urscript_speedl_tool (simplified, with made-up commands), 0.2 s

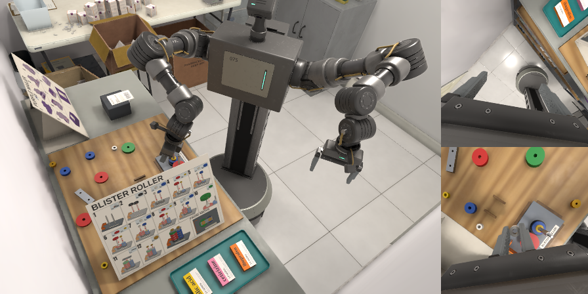R -155 957 777, -34 94 5, 16 0 99, 21. L 422 775 595, 0 100 0, -93 0 37, 110. Base. Camera 1090, 6 75 66, 100 -8 0

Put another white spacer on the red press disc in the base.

right: speedl(in_tool([-0.102, 0.068, -0.160, 0.26, -0.01, -0.60]), a=5)
right: rq_move(255)
left: speedl(in_tool([0.000, 0.000, 0.000, 0.00, 0.00, 0.00]), a=5)
left: rq_move(0)
set_base([0.000, 0.000, 0.00])
